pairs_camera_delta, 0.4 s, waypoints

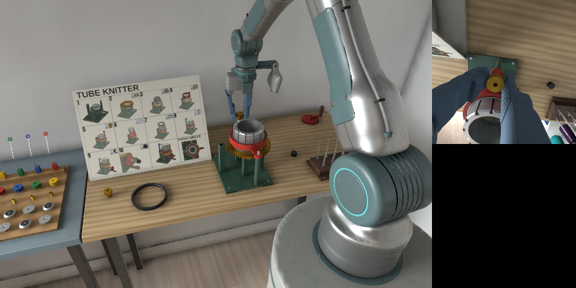R 95 -101 1073, 2 81 59, 100 -6 5, 25. Base. Camera 727, -3 -80 -60

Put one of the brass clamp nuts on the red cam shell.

position x=+0 y=+10 z=+7 rotation rx=+0.0 ry=-0.1 rz=+0.2 grip=-25 | base forward=+0 left=+0 turn_left=+0.0
